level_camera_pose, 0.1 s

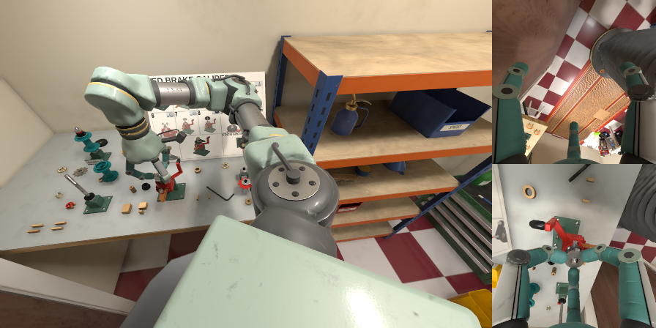R -241 396 328, 3 100 -3, -21 -2 -98, 24, tips 0 -20 131, 19 9 132, -18 10 132. L -408 261 -308, 0 100 0, 37 0 93, 142, tips 0 82 147, 71 -41 147, -71 -41 147. Base. Head -68 46. Camera 503, 0 72 69, 100 -1 0
R440599332503600497479498402024t500500500i500500500m500500500 L398565173500600500537500593142t500500500i500500500m500500500 B500500500 E500500

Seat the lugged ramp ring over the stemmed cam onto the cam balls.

R440600332502600497479498402010t500507496i491495493m509495494
